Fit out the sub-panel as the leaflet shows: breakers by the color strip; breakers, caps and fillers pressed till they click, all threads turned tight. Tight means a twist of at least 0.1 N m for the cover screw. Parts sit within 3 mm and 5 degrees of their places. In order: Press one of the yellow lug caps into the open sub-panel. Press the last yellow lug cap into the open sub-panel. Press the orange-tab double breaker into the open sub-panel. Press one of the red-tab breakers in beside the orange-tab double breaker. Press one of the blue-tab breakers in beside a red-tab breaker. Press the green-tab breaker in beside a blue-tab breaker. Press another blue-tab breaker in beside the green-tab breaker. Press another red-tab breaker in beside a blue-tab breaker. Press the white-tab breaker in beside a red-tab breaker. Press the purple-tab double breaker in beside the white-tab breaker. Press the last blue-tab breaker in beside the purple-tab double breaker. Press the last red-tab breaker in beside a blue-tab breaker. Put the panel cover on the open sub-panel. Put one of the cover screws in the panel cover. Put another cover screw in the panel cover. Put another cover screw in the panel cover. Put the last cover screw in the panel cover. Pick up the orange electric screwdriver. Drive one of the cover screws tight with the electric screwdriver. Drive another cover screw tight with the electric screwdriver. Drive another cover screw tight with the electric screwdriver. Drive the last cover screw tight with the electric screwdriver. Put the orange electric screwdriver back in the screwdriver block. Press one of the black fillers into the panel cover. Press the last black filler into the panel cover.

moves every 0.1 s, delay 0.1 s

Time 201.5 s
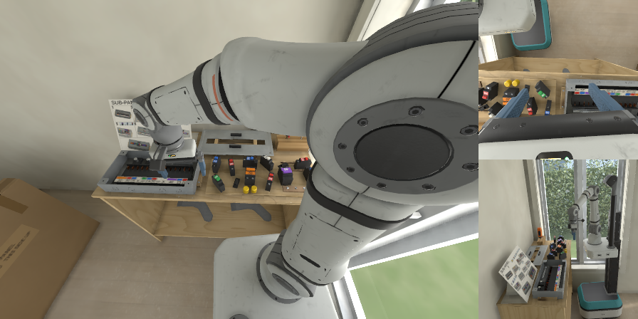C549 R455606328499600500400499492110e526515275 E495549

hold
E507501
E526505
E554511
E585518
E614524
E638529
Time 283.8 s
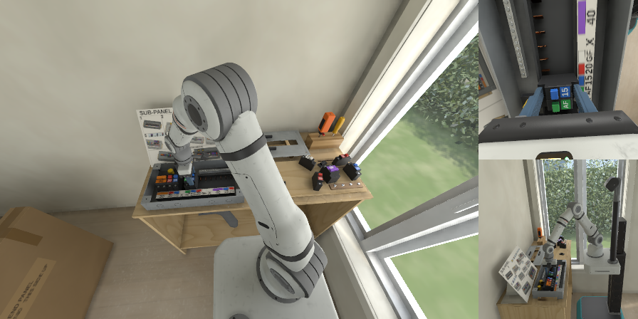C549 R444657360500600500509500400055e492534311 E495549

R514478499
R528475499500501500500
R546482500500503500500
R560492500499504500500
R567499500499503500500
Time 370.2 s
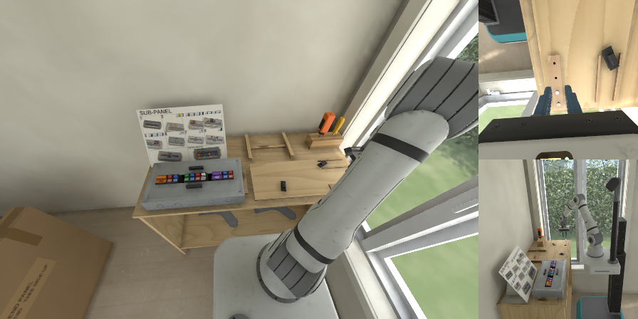C549 R629650357500600501492499600024e574531307 E495549

R522525499
R510518500
R502509501
R500503501
hold
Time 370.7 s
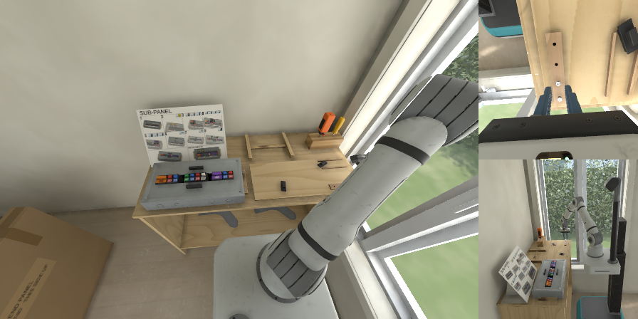C549 R637660357500600500492500600024e583538311 E495549

hold
R500503500500500500494
R500508500
R500514500
R500517500
R500514499
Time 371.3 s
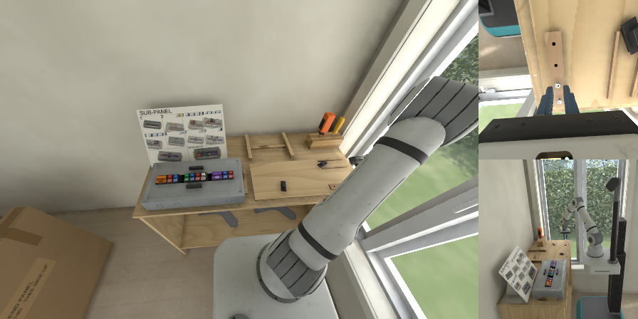C549 R637663357500600500492500600018e585540313 E495549

R500510500
R500505500
hold
hold
R500500500500500500482
hold
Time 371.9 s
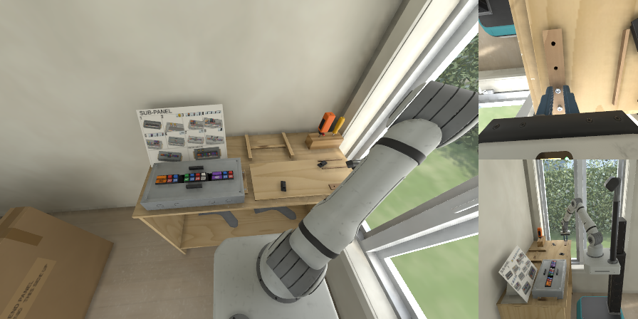C549 R637668357500600500492500600018e587542314 E495549

hold
hold
hold
hold
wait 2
R500493500
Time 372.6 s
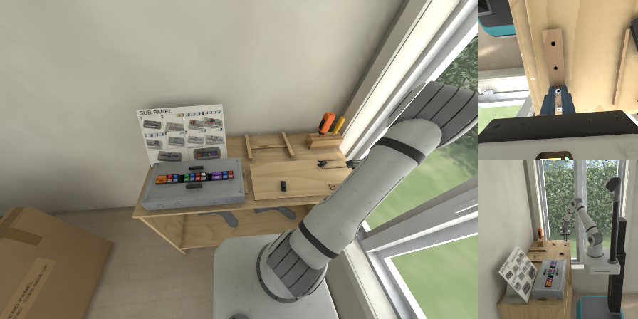C549 R637668357500600500492500600010e587542314 E495549

R499486499
R493475498
R484467498
R467466496
R451472493
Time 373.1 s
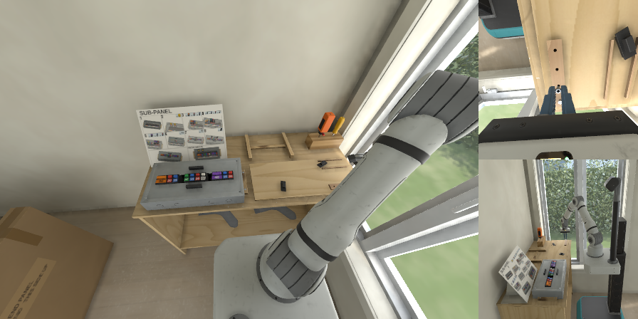C549 R632656356500600501492500600010e581537311 E495549

R441482492
R437491492
R436497492
R436499492
R436500491
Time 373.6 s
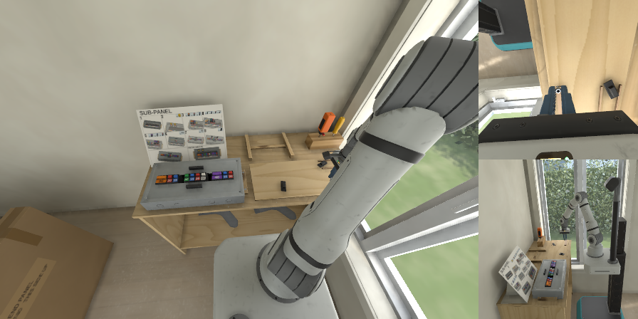C549 R601650353501600500492500600010e561524302 E495549

R436500491
R436500492
R436501492
R436501492
R437500492
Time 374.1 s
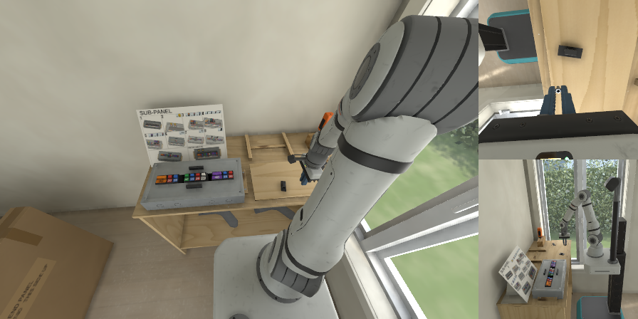C549 R567650349501600500492500600010e545519295 E495549

R437500492
R437500492
R436500493
R436500493
R437500493
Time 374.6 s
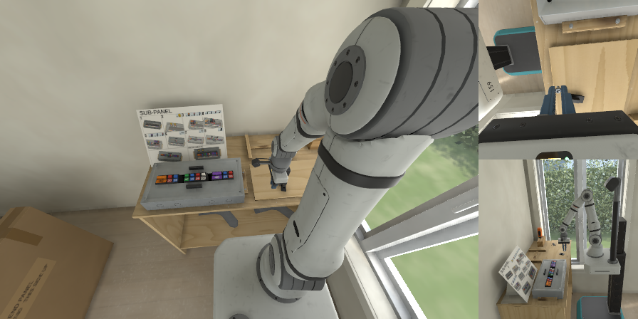C549 R530650344501600501492500600010e533516288 E495549

R438500493
R445501493
R454501495499500500500
R467500497
R479500499500500501500
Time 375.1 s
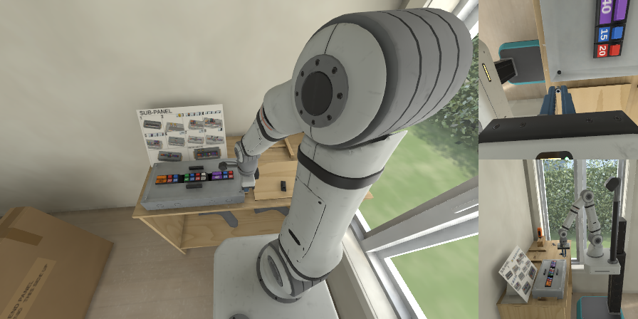C549 R505650341501600500492500600010e527517288 E495549

R490500499
hold
hold
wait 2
R499503502
R498506503
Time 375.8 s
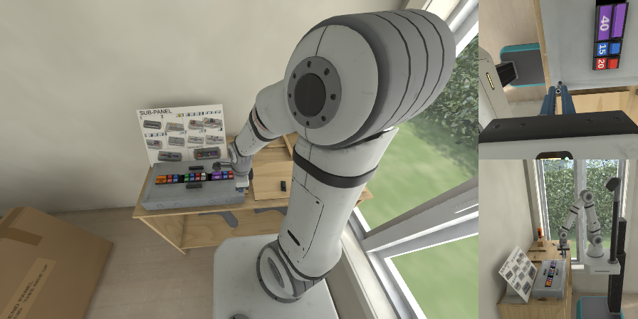C549 R501650341500600500492500600010e525517290 E495549

R498508503
R499508501
R500507500
R500507500
R500507500
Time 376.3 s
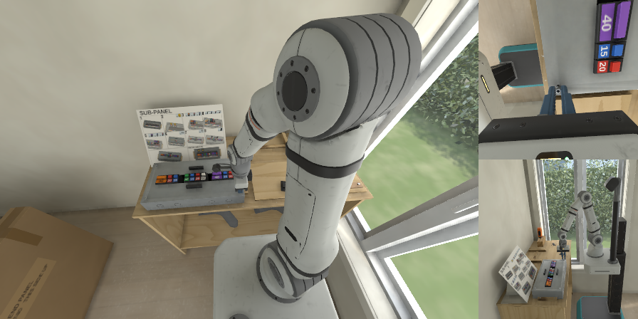C549 R500654342500600500492500600010e523518293 E495549

R500506500
R500503500
hold
hold
R500501500500500500510
R500499500500500500511
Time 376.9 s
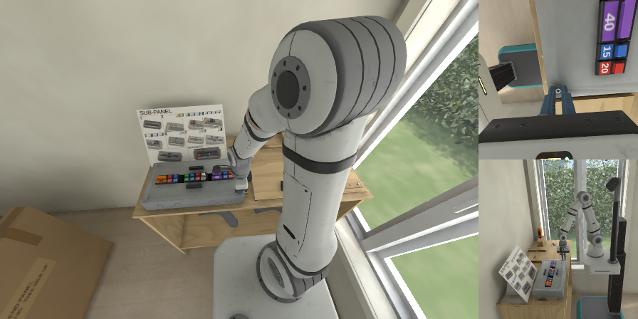C549 R500655342500600500492500600010e522519295 E495549

hold
hold
hold
R500499501
R502494501
R506489501500500500503
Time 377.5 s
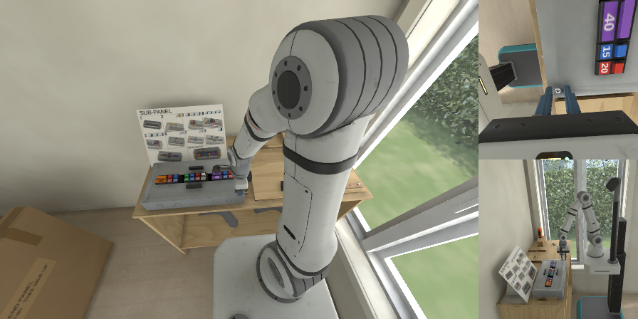C549 R500655342500600500492500600021e523518294 E495549

R521489501
R538492504
R554496506
R562499507
R565500507
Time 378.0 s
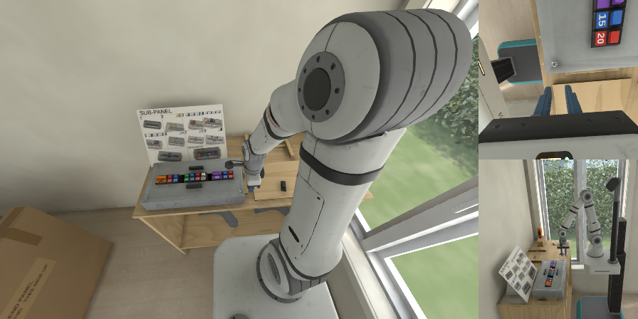C549 R515651344499600500492500600024e529517289 E495549

R566500507
R567500507
R567500507
R567500508
R567500508
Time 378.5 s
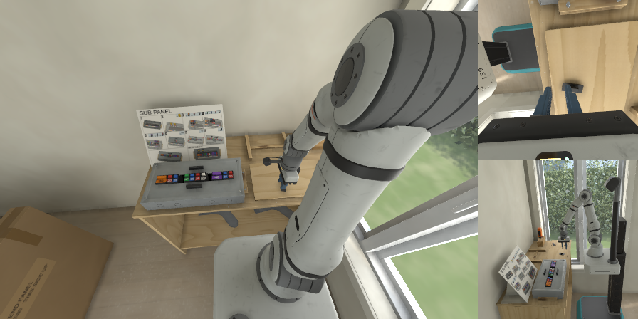C549 R550651347499600500492500600024e539517292 E495549

R568500508
R568500508
R568500508
R567500508
R568500508
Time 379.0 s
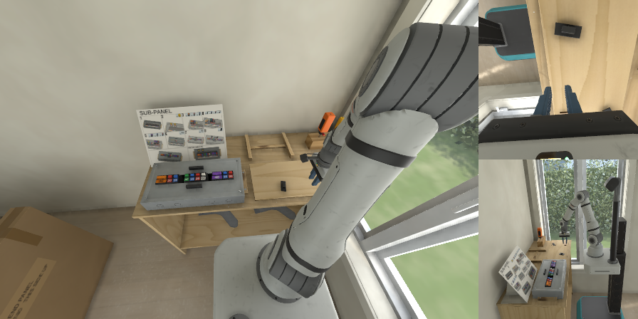C549 R585650351500600500492500600024e553521299 E495549

R568500508
R568501509500500500500
R568501509
R568502508
R565504508
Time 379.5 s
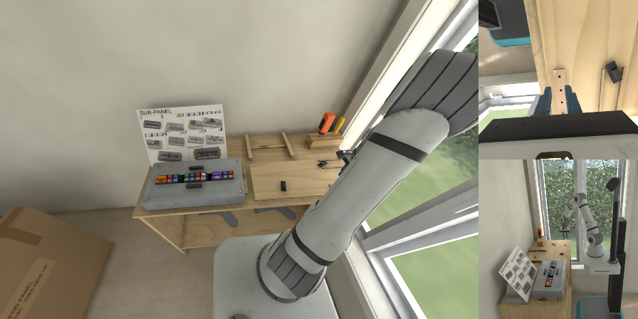C549 R621651355499600500492500600024e571529306 E495549

R556512507
R543520506
R525521503
R510517502
R502509500
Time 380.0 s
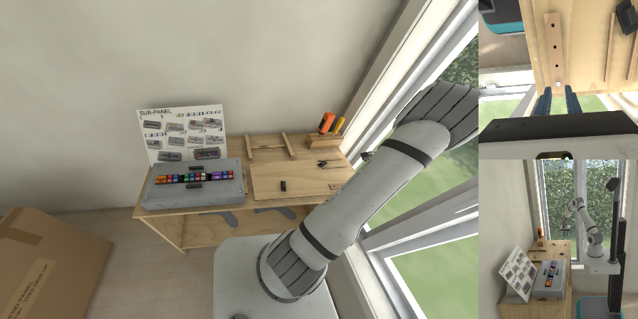C549 R646657357499600500492500600024e588542311 E495549

R500503500
hold
R500500500
R500501500500500500494
R500504500
R500507500
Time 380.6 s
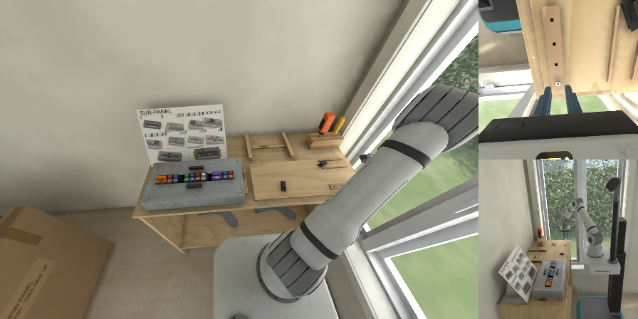C549 R647660357500600500492500600024e589543312 E495549

R500513500
R500516500
R500515500
R500511500
hold
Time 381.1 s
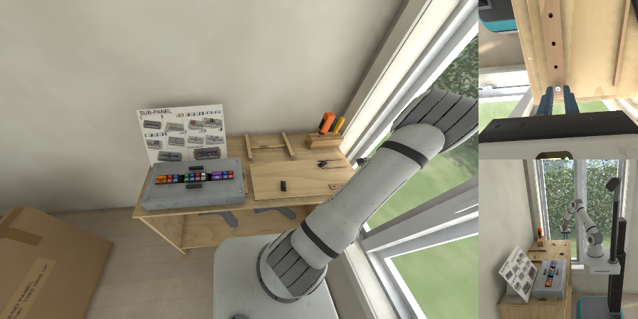C549 R647666357500600500492500600018e591546314 E495549

R500501500
R500500500500500500482
hold
hold
hold
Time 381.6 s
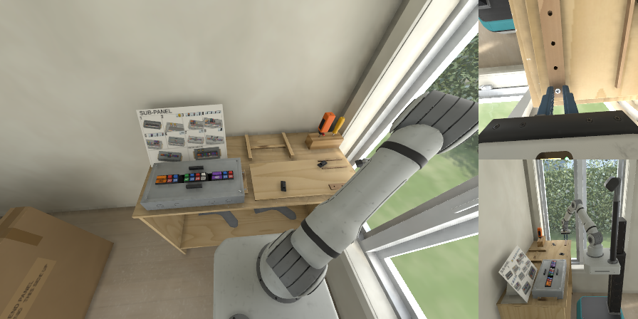C549 R647668357500600500492500600011e592547315 E495549

hold
hold
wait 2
R500493500
R499486500
R493474501
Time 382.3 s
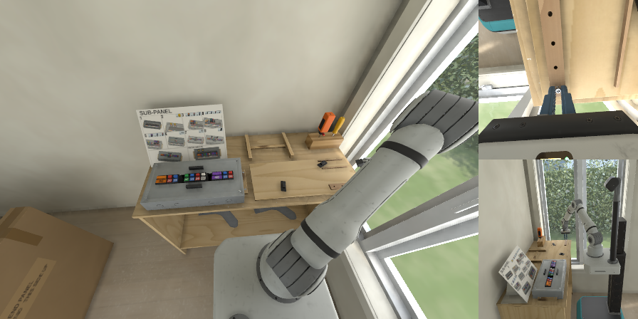C549 R647666357500600500492500600010e592546314 E495549

R483466502
R466465506
R451472509
R441482511
R437491511
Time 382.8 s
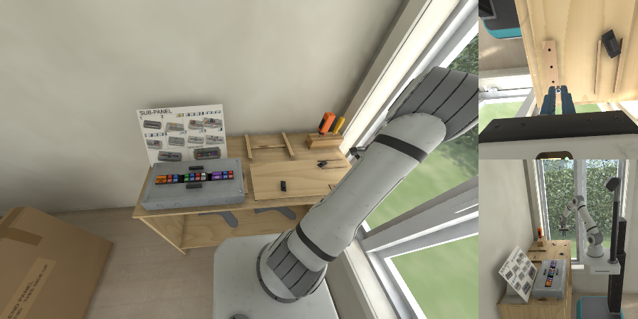C549 R628650361500600500492500600010e575533310 E495549

R436497511
R436499512
R437500512
R437500512500500500500
R436500512
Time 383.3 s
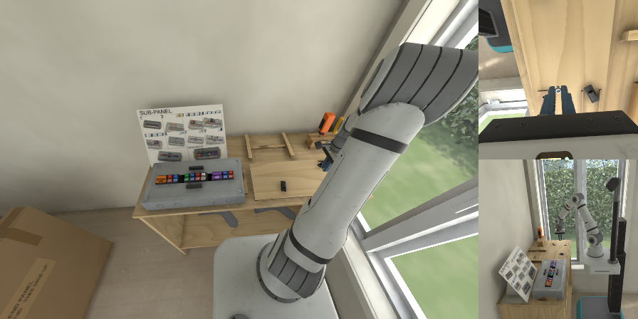C549 R597649367500600500492500600010e561527310 E495549

R436500512
R437500512
R437500512
R436500512
R436500512
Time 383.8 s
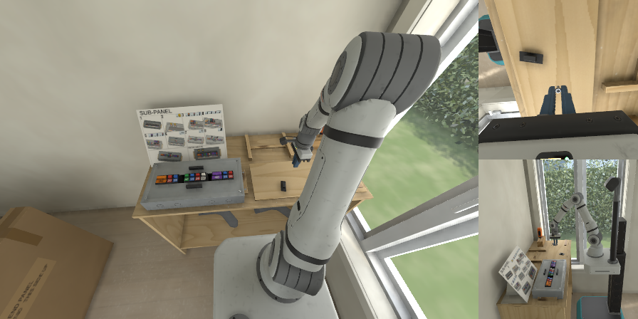C549 R563649374501600500492500600010e547524310 E495549

R437501512
R437501512
R436500513
R436500513
R436500513
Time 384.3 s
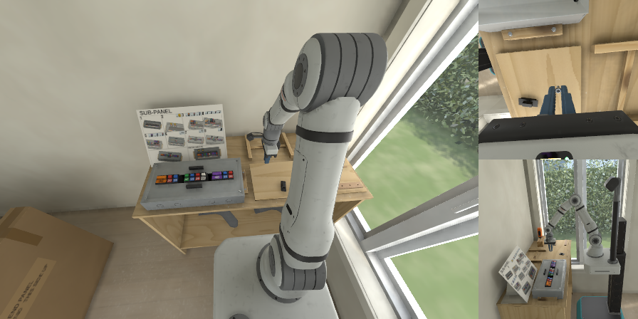C549 R530649380501600500492500600010e533525313 E495549

R438500513
R445500512
R454501509
R467500507
R480500504500500500500
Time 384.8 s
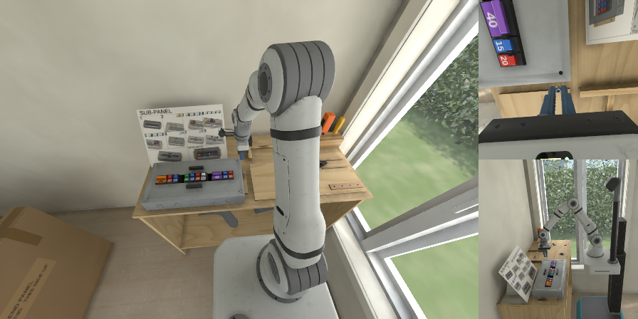C549 R501649386500600500492500600010e521528318 E495549

R491500502
R497500501
hold
hold
R499503500
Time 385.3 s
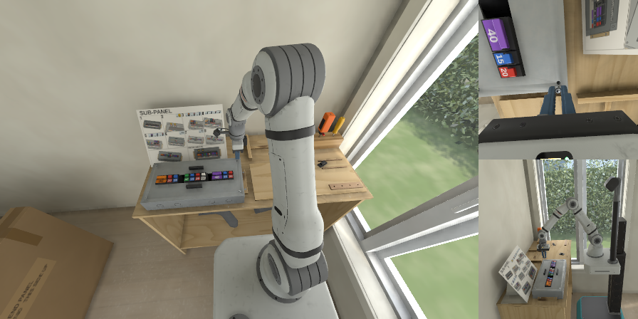C549 R497649387500600500492500600010e518529319 E495549

R498507500
R499509500
R500508500
R500507500
R500507500
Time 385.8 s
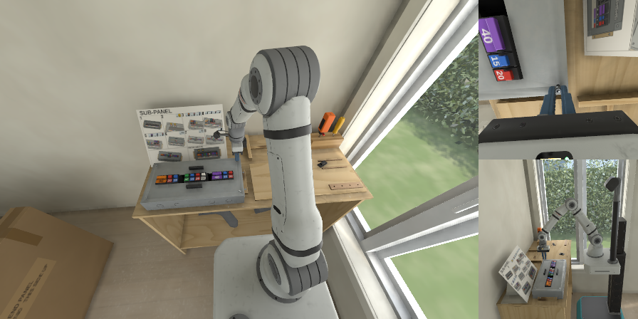C549 R497653387500600500492500600010e518530321 E495549

R500507500
R500507499
hold
hold
R500501500500500500510
R500500500500500500511
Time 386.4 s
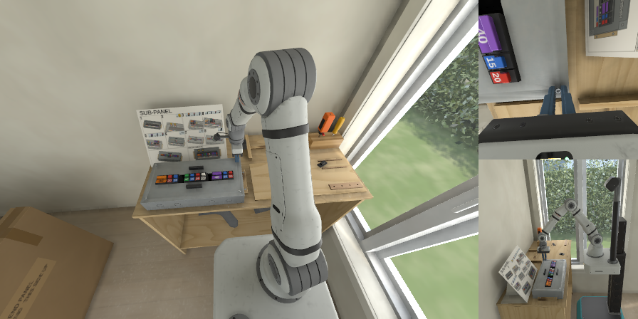C549 R497656387500600500492500600010e517532323 E495549

hold
hold
hold
R500498500
R500493500
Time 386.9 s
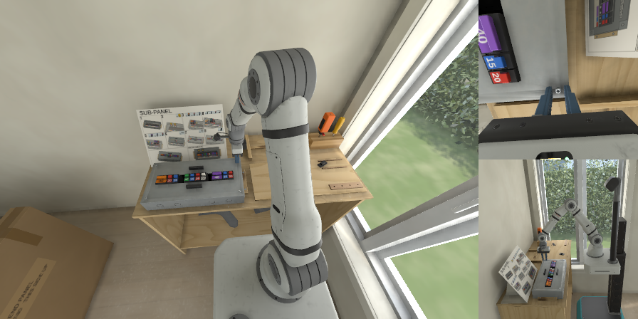C549 R497656386500600500492500600021e517531322 E495549

R501485501
R503472501
R508460503
R518450506
R528447511500500500540
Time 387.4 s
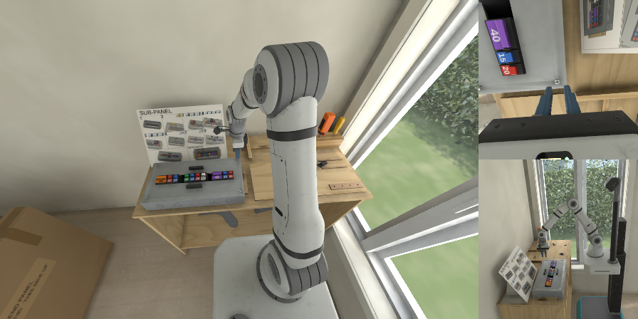C549 R498644387500600500492500600021e520528317 E495549

R539452515500500500540
R547460518500500500540
R553468520500500500540
R556475522499500500537
R559481523
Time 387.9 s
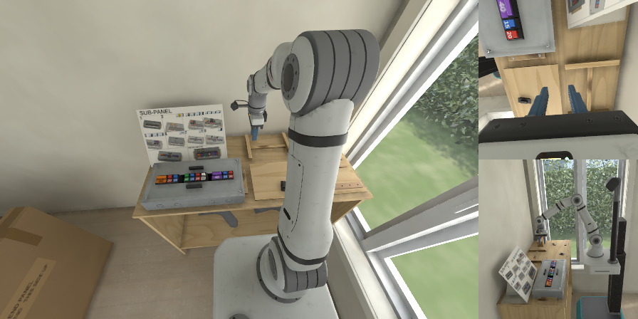C549 R523620396499600500492499600045e531524311 E495549

R560486524
R561490523
R562493523
R562496524
R562498525
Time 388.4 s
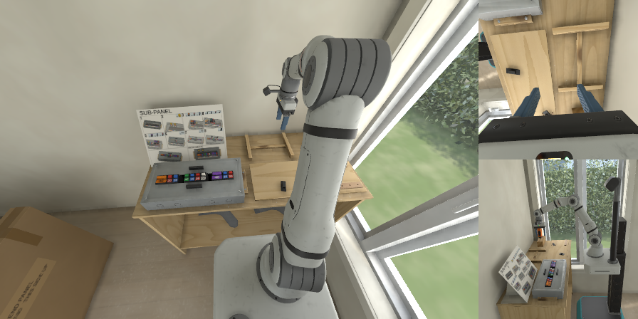C549 R555613408499600500492500600068e543529321 E495549

R562499524
R562500524
R562500524
R562500525
R562500525
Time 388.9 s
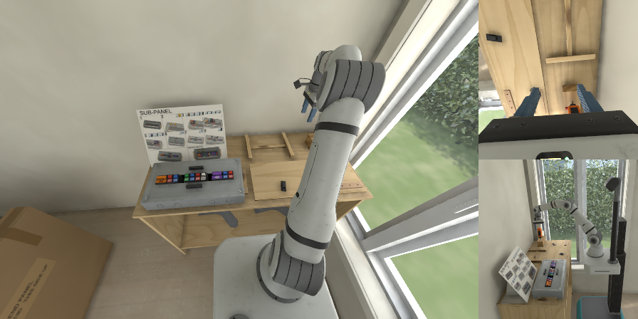C549 R585613419499600499492500600068e555540332 E495549

R561501524501499499500
R555502521503499498500
R546503518504500498500
R529505512504500498500
R514509507
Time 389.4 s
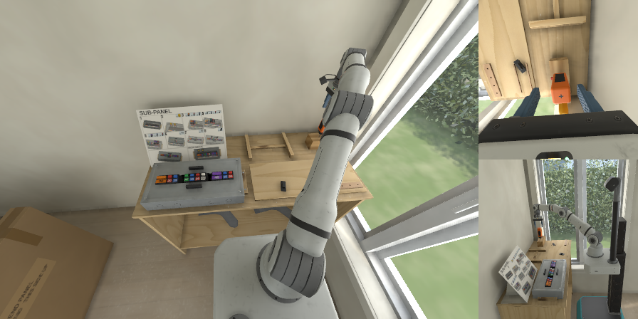C549 R615613430501600502491498600068e572563346 E495549

R504506503
R501502501
hold
hold
hold
hold
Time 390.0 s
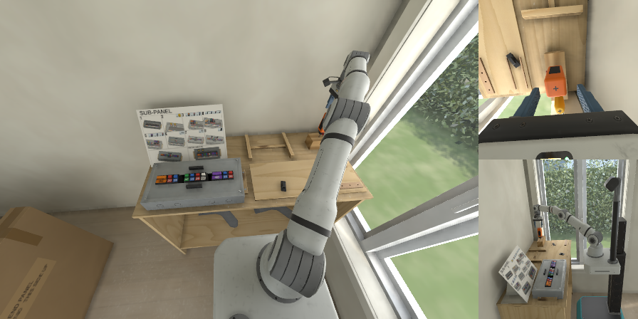C549 R619616432502600504491496599068e575567348 E495549

R501505499499500500494
R501512497498499501500
R501522497497499502500
R500528498497499502500
R500532500
R499531500
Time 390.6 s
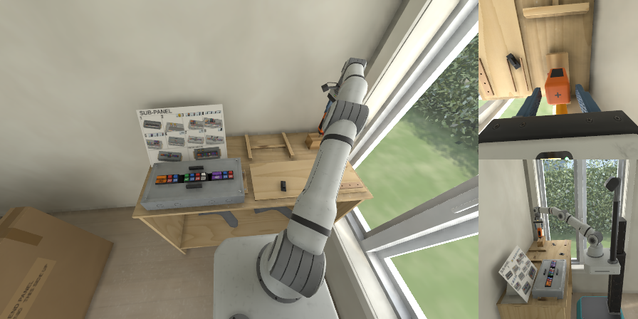C549 R619624431500600501490499599062e575569349 E495549

R499524499
R500516500
R500508500
hold
hold
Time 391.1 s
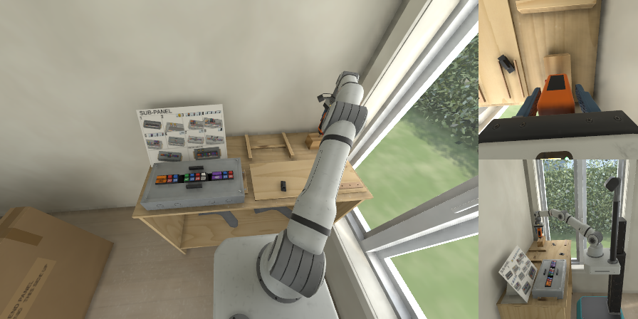C549 R619636431500600500489500599062e576570349 E495549

R500499500500500500468
hold
hold
hold
hold
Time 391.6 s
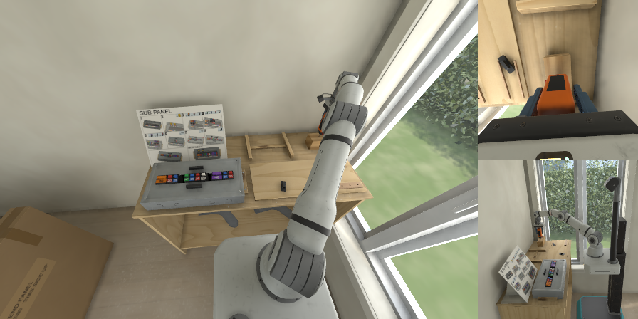C549 R619636432500600500489500599046e576570349 E495549

hold
hold
hold
R500495499
R501489499
R501477499
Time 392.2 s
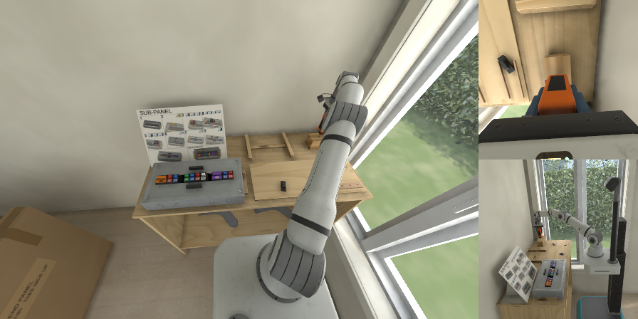C549 R619635431500600500489500599042e575570349 E495549

R500468499
R499460499501500499500
R496459498
R486463494
R473472490499500500500
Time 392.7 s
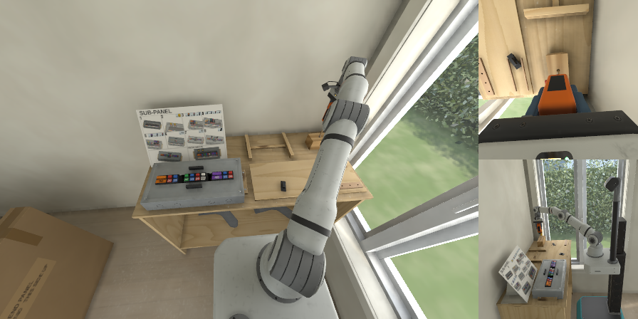C549 R618619431500600501489499599042e575568348 E495549

R458483485
R446492480
R441497476
R439498475
R439499476
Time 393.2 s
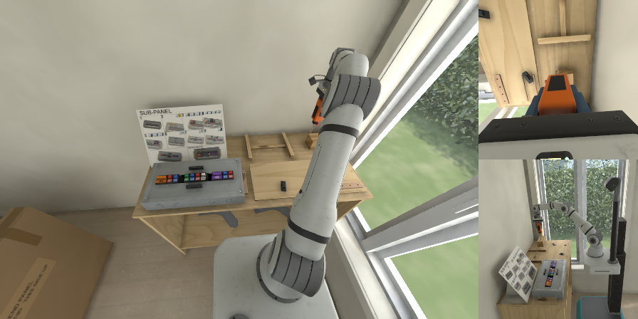C549 R596612423501600501489499599042e561545336 E495549

R439498476
R439498476
R439498477
R440499477
R440499477
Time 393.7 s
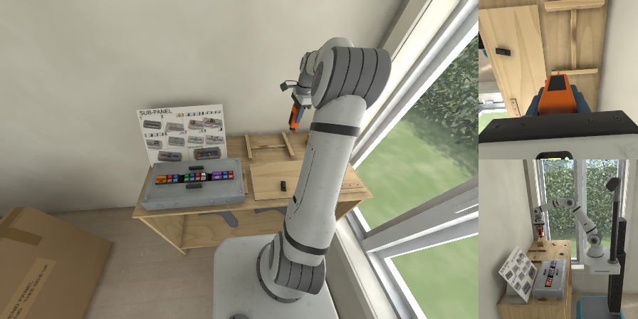C549 R563612411501600501490499599042e545530322 E495549

R440498477
R439498477
R439499477
R439499477
R440498477
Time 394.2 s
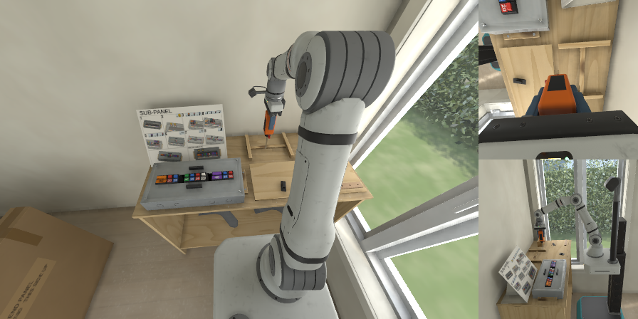C549 R531612399501600501490499599042e533523310 E495549

R441498478
R447499480
R455499484
R468499489
R480498493
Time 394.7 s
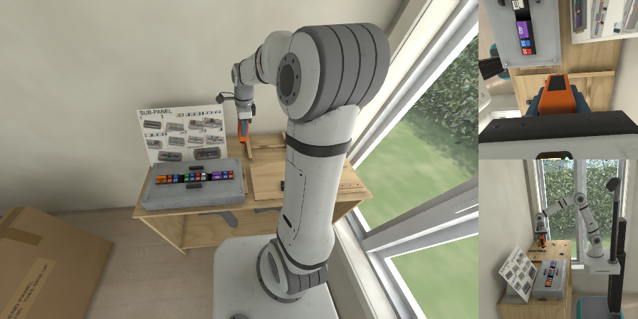C549 R502612388500600501490500599042e525521303 E495549

R491498497
hold
hold
R500499500
hold
R499503500
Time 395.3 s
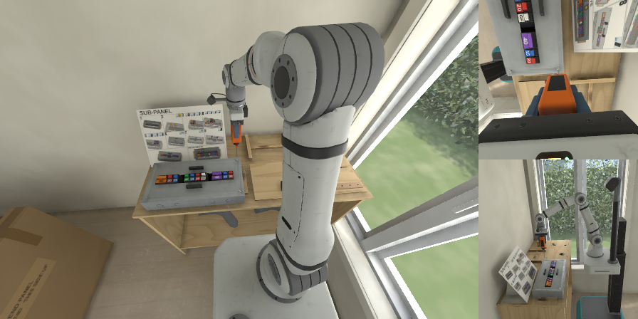C549 R496612386500600500490500599042e523521302 E495549

R499507500
R499510500
R500509500
R500507500
R500506500
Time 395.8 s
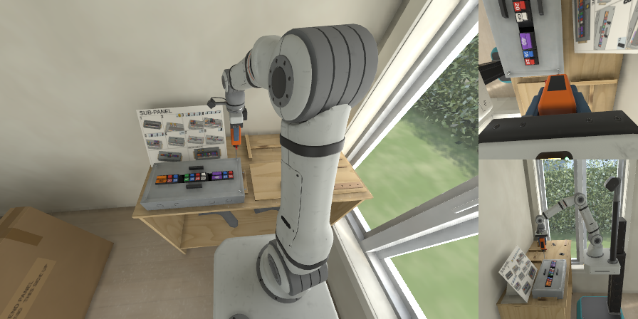C549 R496616386500600500490500599042e523521304 E495549

R500506499
R500507499
R500507500
R500509500
R500510501
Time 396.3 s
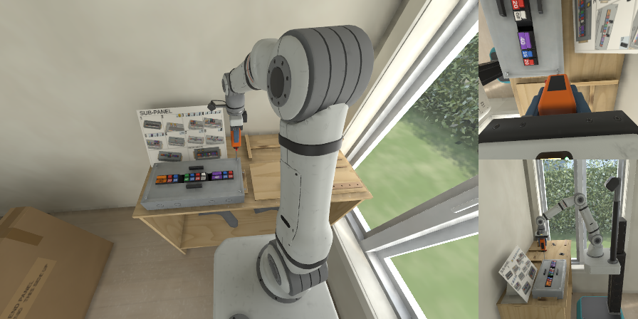C549 R496618387500600501490499599042e522522305 E495549

hold
hold
hold
R500510500
R500510500
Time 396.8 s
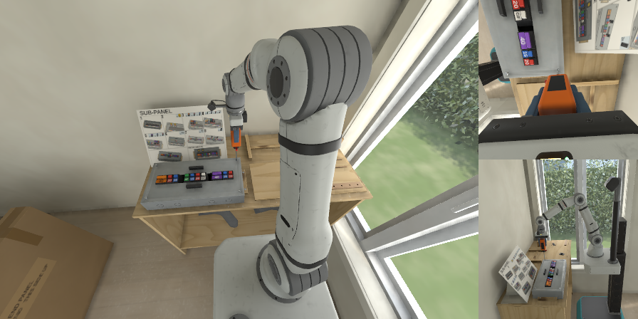C549 R496618387500600500489500599042e522522305 E495549

hold
hold
R500510501
hold
R500510500
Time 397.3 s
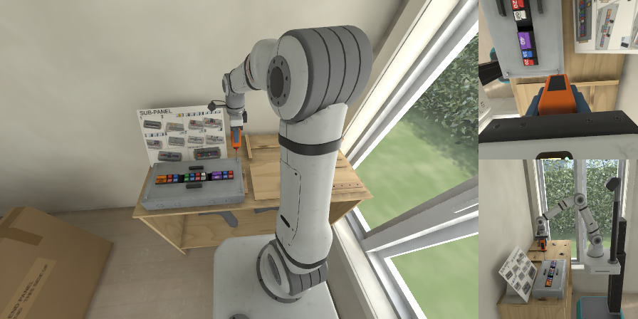C549 R496618387500600501489499599042e522522305 E495549

hold
hold
R500510501
hold
hold
